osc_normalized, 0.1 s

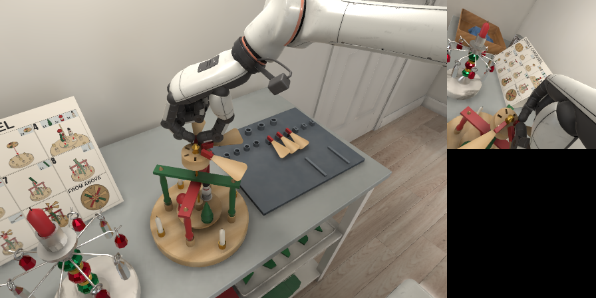R 588 223 255, 6 8 -99, 59 80 10, 0, tips 25 53 154, 26 77 157, 9 64 89, -14 61 79, -31 59 72. Base. Camera 188 417 644, 61 -40 -68, -55 -84 1

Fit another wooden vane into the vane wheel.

[0.000, -0.006, 0.001, 0.000, 0.000, -0.097, 1.00, 0.000, 0.000, 0.000, 0.000, 0.000, 0.000, 0.000, 0.000, 0.000, 0.000, 0.000, 0.000, 0.000, 0.000, 0.000, 0.000, 0.000, 0.000]
